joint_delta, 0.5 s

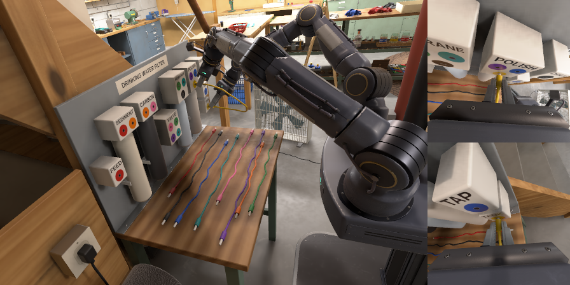R joints 38 46 31 79 -23 26 -3, 653 -322 133, 58 27 -77, -1 -94 -35, 12. L joints -30 70 34 39 -64 58 64, 649 -218 278, 57 -28 -78, 0 -94 34, 12. Torso joints 465. Base. Camera 213 716 613, 35 -78 -52, -93 -33 -12

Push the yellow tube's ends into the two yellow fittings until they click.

R488517497473496486499488 L500524493452492487479489 B500500500
